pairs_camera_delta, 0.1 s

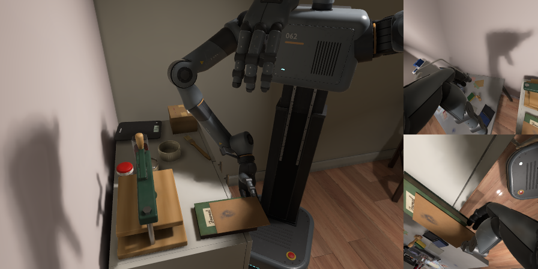R 173 224 912, 17 55 -81, 0 83 56, 38, tips 16 20 124, 26 74 125, 6 74 124, -15 74 121. L 93 -115 468, 0 84 54, 42 -49 76, 96, tips 17 13 122, 29 -106 123, 6 -107 125, -18 -107 121. Camera 700, 0 -84 -54

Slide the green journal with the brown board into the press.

R: position x=+0 y=+0 z=+0 thumb thumb_x=+0 thumb_y=-1 thumb_z=+0 index index_x=+0 index_y=+0 index_z=+0 middle middle_x=+0 middle_y=+0 middle_z=+0 ring ring_x=+0 ring_y=-1 ring_z=+0 | L: position x=+0 y=+0 z=+0
